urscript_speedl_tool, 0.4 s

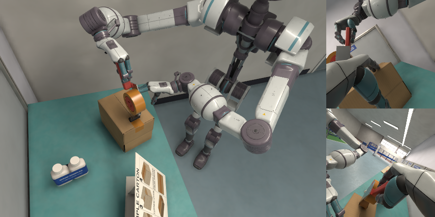R -86 729 715, 23 94 -25, 55 -34 -76, 16, tips 21 39 153, 29 75 154, 6 76 153. L 1 977 803, -56 81 -15, 78 58 22, 119, tips 21 14 152, 30 -132 153, 6 -133 154. Base. Camera 1137, 9 79 61, 99 -11 0

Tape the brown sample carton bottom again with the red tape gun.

speedl(in_tool([-0.008, -0.117, -0.030, -0.06, -0.01, -0.01]), a=5) # right
rq_move(252) # right
set_thumb([0.000, 0.000, 0.000]) # right
set_index([0.000, 0.000, 0.000]) # right
set_middle([0.000, 0.000, 0.000]) # right
speedl(in_tool([0.000, 0.000, 0.000, 0.00, 0.00, 0.00]), a=5) # left
rq_move(20) # left
set_thumb([0.000, 0.000, 0.000]) # left
set_index([-0.002, 0.002, 0.000]) # left
set_middle([0.000, 0.003, -0.001]) # left
set_base([0.000, 0.000, 0.000])
